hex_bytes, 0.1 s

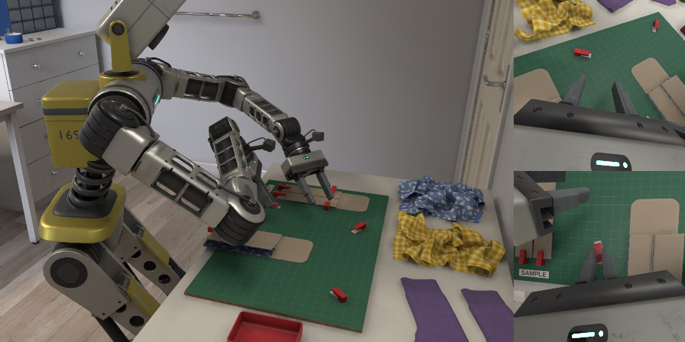R 30 567 1130, 52 86 -4, -6 -1 -100, 12. L 164 567 1147, 39 66 -64, -85 0 -53, 49. Base. Camera 638, 0 39 92, 100 0 0

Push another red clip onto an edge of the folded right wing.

800800800800800800FF58008008008008008008E17A68007DF
